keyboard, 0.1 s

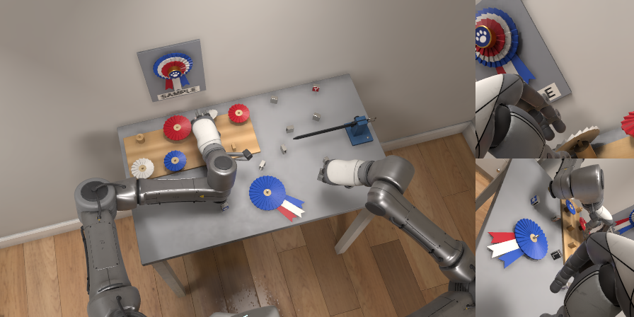R 256 1216 498, 2 95 33, -99 -4 16, 16, tips 15 28 134, 16 74 136, 7 47 80, -11 44 71. L -105 1258 698, -13 80 58, 39 58 -72, 22, tips 15 -32 134, 25 -70 135, 6 -70 135, -11 -43 72. Base. Camera 1328, -1 91 42, 100 1 0

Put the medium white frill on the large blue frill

L> a2 f3 w4
